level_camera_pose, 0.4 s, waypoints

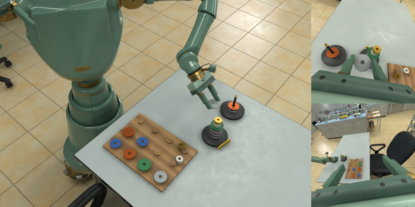R -394 525 738, 75 48 -46, -51 -4 -86, 110. L 237 969 878, 53 69 -49, -67 -2 -74, 48. Base. Camera 1106, 0 74 67, 100 0 0
R402631434575548454449496414110 L559742470553569451433498426048 B500500500

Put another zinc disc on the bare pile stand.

L587743487565569469458499409038
